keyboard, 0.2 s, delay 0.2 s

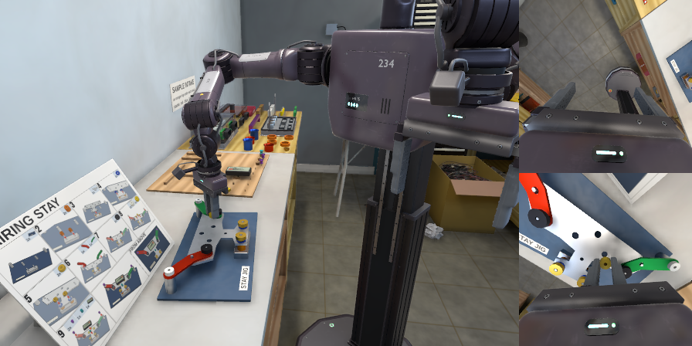R -143 478 856, 0 100 1, -63 0 78, 20. L 226 194 374, 0 100 0, -67 0 74, 110. Base. Camera 1441, -1 39 92, 100 2 0

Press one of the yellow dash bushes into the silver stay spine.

R> f1 x19 L> w1
